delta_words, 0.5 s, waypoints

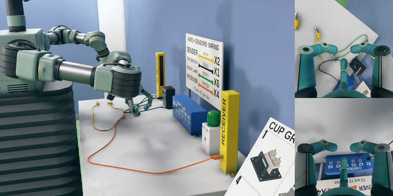R -43 439 1338, 31 94 16, 27 -24 93, 33, tips 0 -25 132, 21 12 133, -21 12 133. L -179 390 1793, 34 90 27, 27 -37 89, 34, tips 0 25 133, 21 -12 133, -21 -12 133. Base. Camera 530, -1 27 96, 100 3 0

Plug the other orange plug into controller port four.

R left 87 down 35 away 188 tipnear 15 ccw 26 tipleft 16 open 1t500500500i500500500m500499500 L right 0 close 1t500499500i500500500m500500500
